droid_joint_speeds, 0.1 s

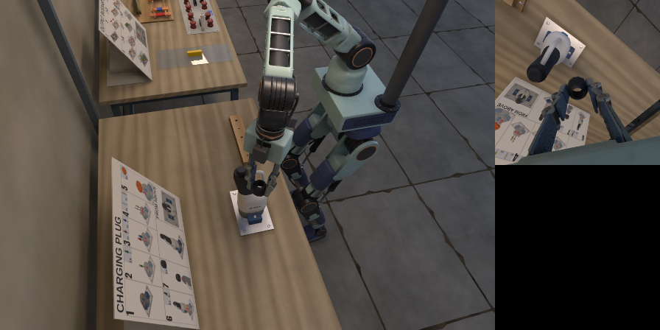R joints -6 50 69 76 132 -77 -157, 463 412 268, 7 9 -99, -76 65 0, 37. Torso joints 389. Base. Camera 646 880 999, -18 -58 -79, -97 24 4

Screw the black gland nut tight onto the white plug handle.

[0.52, -0.21, 0.10, 0.24, 0.13, 0.03, -0.20, 1.00, 0.002, 0.000, 0.000, 0.00]
